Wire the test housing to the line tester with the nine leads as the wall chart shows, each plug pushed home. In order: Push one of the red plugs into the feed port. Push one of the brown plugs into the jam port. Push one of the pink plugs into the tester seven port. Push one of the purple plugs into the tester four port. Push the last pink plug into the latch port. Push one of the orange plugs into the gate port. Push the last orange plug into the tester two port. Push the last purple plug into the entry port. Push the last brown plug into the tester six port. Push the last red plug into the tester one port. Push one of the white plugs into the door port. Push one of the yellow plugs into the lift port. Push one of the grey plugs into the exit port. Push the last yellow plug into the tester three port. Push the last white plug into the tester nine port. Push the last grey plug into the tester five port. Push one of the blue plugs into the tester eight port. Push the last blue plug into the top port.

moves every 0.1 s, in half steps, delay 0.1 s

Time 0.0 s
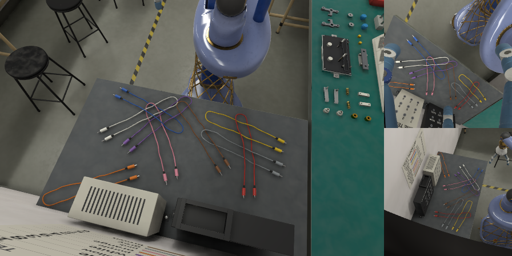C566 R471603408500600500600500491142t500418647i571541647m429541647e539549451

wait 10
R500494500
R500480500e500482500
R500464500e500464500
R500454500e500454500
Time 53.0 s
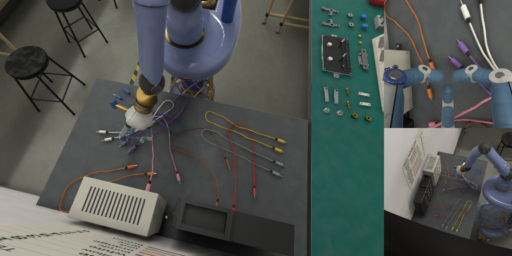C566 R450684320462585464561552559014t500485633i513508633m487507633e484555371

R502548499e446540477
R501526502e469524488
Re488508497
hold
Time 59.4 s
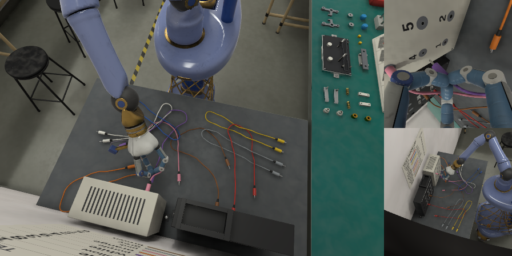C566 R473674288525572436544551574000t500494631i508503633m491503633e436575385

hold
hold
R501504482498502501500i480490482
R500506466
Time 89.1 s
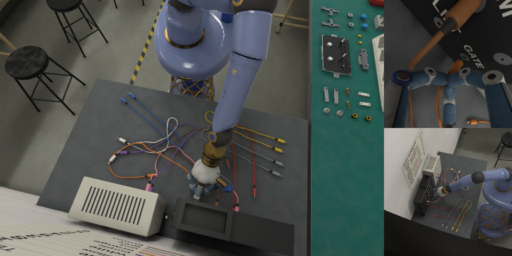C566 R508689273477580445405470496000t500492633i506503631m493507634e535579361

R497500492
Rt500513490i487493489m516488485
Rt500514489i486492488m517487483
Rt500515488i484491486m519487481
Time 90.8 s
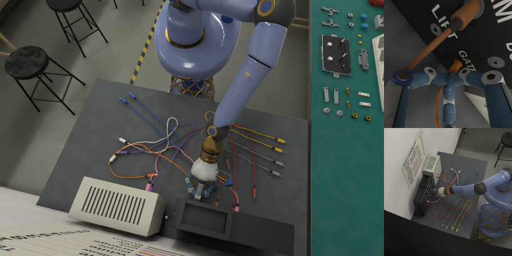C566 R508689270478567429408462493000t500492633i505503631m493506634e551591366

hold
R497500492t500513489i487492487m517488483
R499500496t500503495i497498495m506494491
R499500498t500491499i509505500m493502497
R500500500t500486501i514508502m488505499
R501498504t500485502m487506500
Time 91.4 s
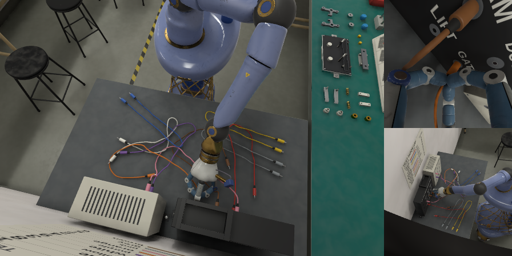C566 R508689270478567429407463494006t500488632i508504630m491506631e551591366

R501494509t500492500m491505502
R503490510t500498499m497502501
R505486514t500501499
R507478522
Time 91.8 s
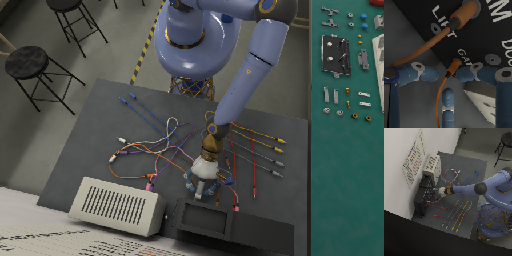C566 R509687272478567429407463493029t500477632i519511633m480511633e552589368

R508468531t500505500i497499500m502499500
R512456536t500502500i498499499m502499499
R512446536t500505497i492496495m508496495
R507438537t500502500i498499500m503498500
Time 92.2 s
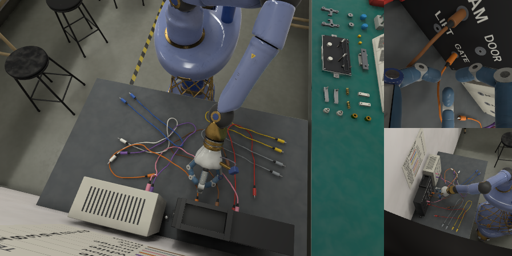C566 R511679279478567429407463494024t500480632i517510632m482511632e553583373

R502434536t500504498i494497497m505497497
R483436535502500499500t500499502i501501503m499500503e475436538
R464444532504500499500t500501499i497498499m503498499e460436527
R440456529506502498500t500505498i492495496m508495496e440436509
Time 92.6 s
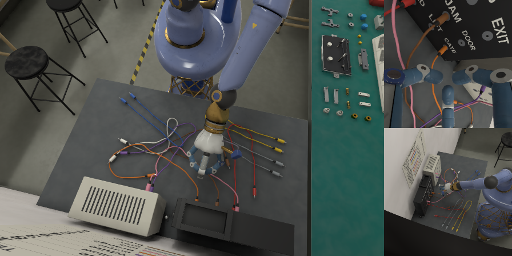C566 R509666287479568429407463493017t500483632i513508631m486508631e550569382

R420468529509502499500t500500501i502501501m499501501e423440497
R400482529510500497500t500498502e409446484
R390492529512500496500e396454477
R384496528512500496500
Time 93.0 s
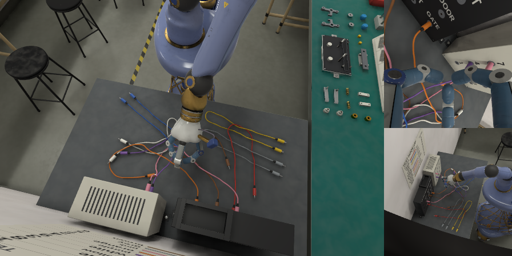C566 R487660294479573435406466491017t500483632i514508632m486508632e530554381

R382498529512500496500
R382502529511500495500
R381504530511500495500e389484490
R381508530512500496500
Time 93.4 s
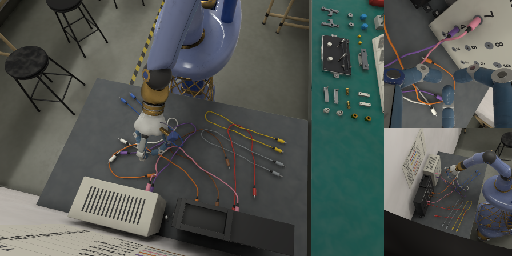C566 R465661300481578440406469489019t500482633i515509632m485509632e511549379

R385512529512502496500
R393522526510502497500
R403530524509500496500
R423540519508500497500e456532463
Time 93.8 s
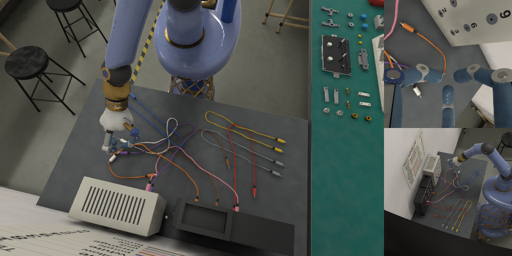C566 R439665307483583447405472487019t500482633i515509632m485509632e488551375

R437552516506500498500e468540456
R464564509e477546452
R484574505e485552449
R496576501e494556448
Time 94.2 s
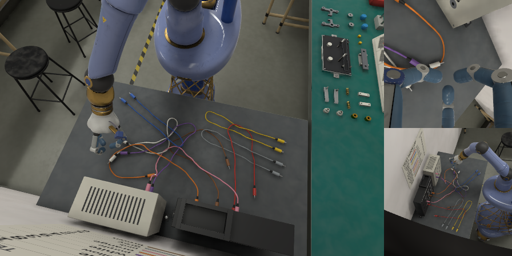C566 R430677309484585450404474486019t500482633i515509632m485509632e483558368

R500576500e499560448
R501566502
R501550502
R500528500
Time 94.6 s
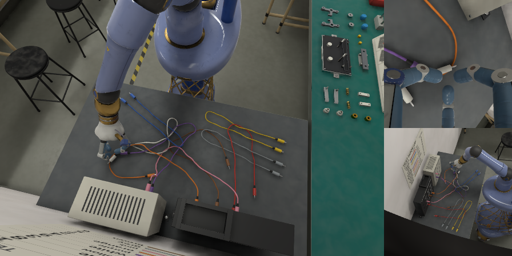C566 R430693309484585450405474486019t500482633i515509632m485509632e481572356

hold
hold
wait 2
R500500500500502500500
R498500497500504500500
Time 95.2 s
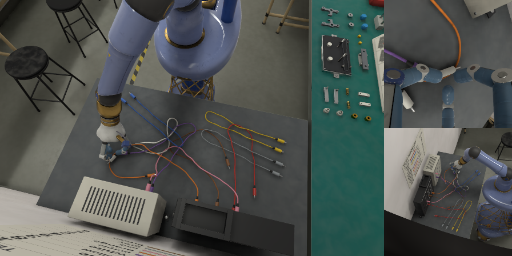C566 R430695309484585450405474486019t500482633i515509632m485509632e481573355

R495502494498508501500
R494502492498510501500
R496500491498510501500
R495500489498510501500
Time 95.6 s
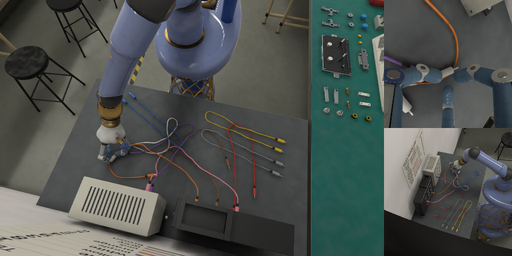C566 R429695308481585450404473491019t500482633i515509632m485509632e482574354

R495500489498510501500
R495500489498510501500
R494500492498510501500
R494502492500510500500
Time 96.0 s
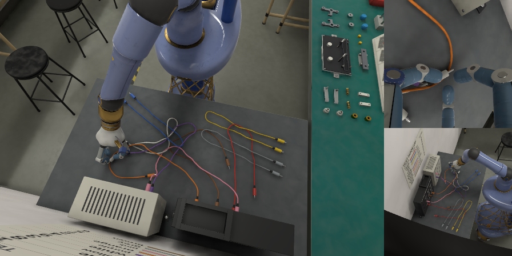C566 R428695306477584450404473498019t500482633i515509632m485509632e483574354

R493502490500510500500
R493500490498510501500
R496500491498508501500
R495504494498506501500
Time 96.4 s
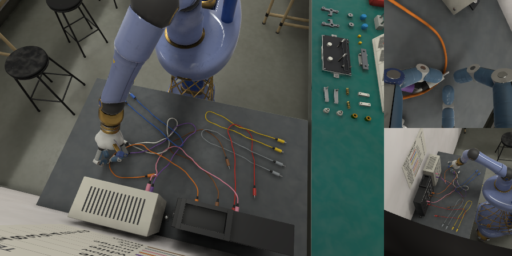C566 R426695304473583452404472506019t500482633i515509632m485509632e484576353

R498508497
R500508500
R500508500
R500510500e509512491
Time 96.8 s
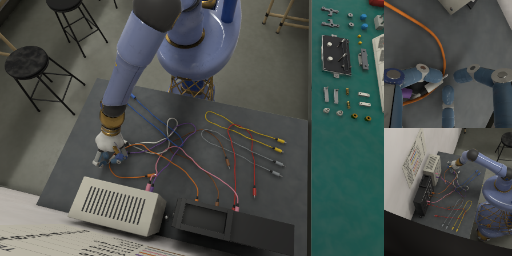C566 R426697303472583452404472508019t500482633i515509632m485509632e484577352

R500510500
R500510500
R498510501
R500510500
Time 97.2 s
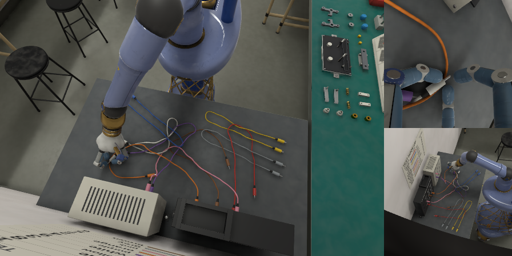C566 R426699303472583452404472508019t500482633i515509632m485509632e485580350

R500510500
R500500500
Rm499499501
hold
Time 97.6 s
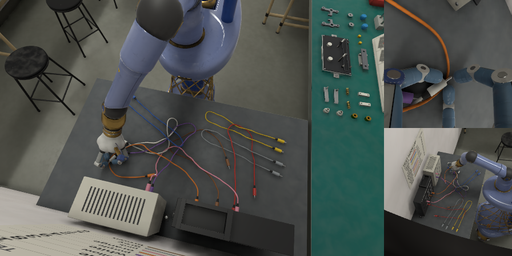C566 R426700303472583452404472508019t500483632i515509632m486510632e485580350

Rm499499501
R500500500
Rm498499500
hold
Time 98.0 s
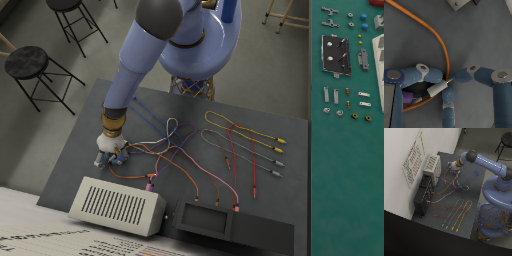C566 R426700303472583452404472508019t500482633i515509632m486509633e485580350

R504500505
R507500510m498499501
R508500511
R507500510t500502500i498499500m501499501
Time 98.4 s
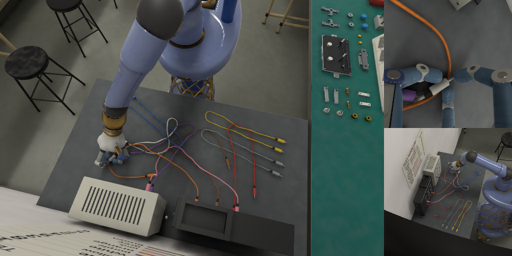C566 R427700304472583452404472508019t500482633i515509632m485509633e486580350

R505502506t500505500i496498500m504497500
Rm504497500
R502504499t500502500i496497500m505497499
Rt500498500i496497500m500499499
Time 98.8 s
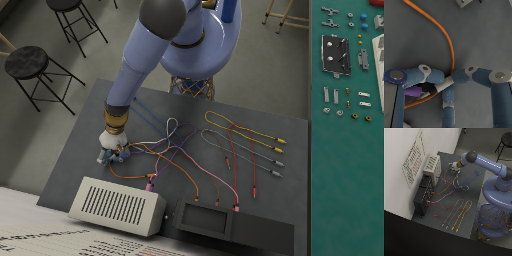C566 R427700306472583452404472508013t500486633i512507633m487508633e487580350

Rt500501499i498499499m502497498
R500504500t500505497i495498496m506495496
Rt500508496i492496494m509493494
Ri492496494m509493493
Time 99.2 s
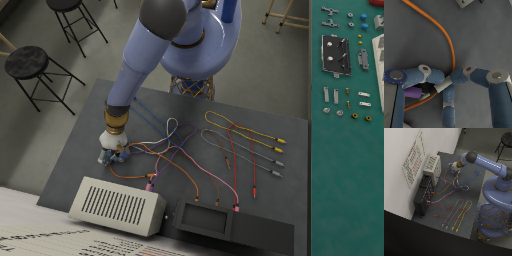C566 R428700305472583452404472508011t500486632i511506632m488508633e487580350

R500500500
R499496498t500506497i493497496m509493494
R499492498
R500492500
